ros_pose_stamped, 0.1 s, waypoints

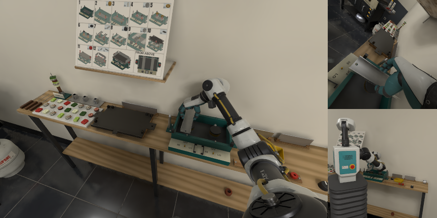R 501 -425 129, 0 1 -100, 70 71 1, 44, tips 15 17 124, 23 76 125, 6 76 125, -10 43 56, -22 42 51. Base. Head -28 40. Camera 74 -46 662, 67 -36 -65, -47 -88 0
pose: {position: {x: 0.5011, y: -0.4251, z: 0.1288}, orientation: {x: -0.380, y: -0.925, z: -0.003, w: 0.000}}
gripper: {position: 0.0441}
thumb: {thumb_x: 0.0148, thumb_y: 0.0168, thumb_z: 0.1245}
index: {index_x: 0.0235, index_y: 0.0759, index_z: 0.1255}
middle: {middle_x: 0.0064, middle_y: 0.0759, middle_z: 0.1253}
ring: {ring_x: -0.0104, ring_y: 0.0433, ring_z: 0.0557}
little: {little_x: -0.0219, little_y: 0.0418, little_z: 0.0511}
base: {forward: 0.0000, left: 0.0000, turn_left: 0.000}
head: {pan: -0.488, tilt: 0.697}

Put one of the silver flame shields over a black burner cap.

pose: {position: {x: 0.4980, y: -0.4338, z: 0.1146}, orientation: {x: -0.380, y: -0.925, z: -0.005, w: -0.001}}
gripper: {position: 0.0298}
thumb: {thumb_x: 0.0169, thumb_y: 0.0459, thumb_z: 0.1175}
index: {index_x: 0.0219, index_y: 0.0597, index_z: 0.1224}
middle: {middle_x: 0.0059, middle_y: 0.0617, middle_z: 0.1211}
ring: {ring_x: -0.0106, ring_y: 0.0437, ring_z: 0.0554}
little: {little_x: -0.0212, little_y: 0.0409, little_z: 0.0518}
base: {forward: -0.0001, left: 0.0001, turn_left: 0.001}
head: {pan: -0.479, tilt: 0.690}
